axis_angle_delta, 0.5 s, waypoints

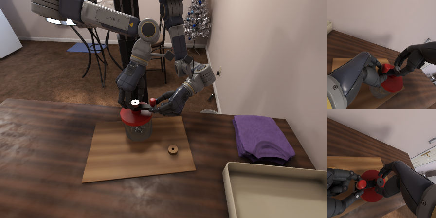R 546 -79 174, 0 -1 -100, 59 -81 0, 34, tips 15 22 125, 24 70 125, 6 72 125, -10 42 56, -22 41 51. L 565 -19 152, -30 -86 -41, -95 33 0, 7, tips 16 -32 124, 15 -61 125, 6 -45 63, -10 -43 56, -22 -42 51. Base. Camera 1004 -111 556, -70 21 -68, 29 96 0

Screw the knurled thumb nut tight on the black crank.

right position: -0.1 0.0 0.0; rotation: 0.01 0.00 1.00 58.2; gripper: 3.7; thumb: 0.0 -0.2 0.0; index: -0.1 0.3 0.0; middle: 0.0 0.1 0.0; ring: 0.0 -0.3 0.7; little: 0.1 -0.2 0.6
left position: 0.0 -0.1 0.0; gripper: 0.0; thumb: 0.4 -3.7 -1.8; index: 0.9 4.0 -2.4; middle: 0.0 0.0 0.0; ring: 0.0 0.1 0.0; little: 0.0 0.0 0.0
base: 0.0 0.0 0.0
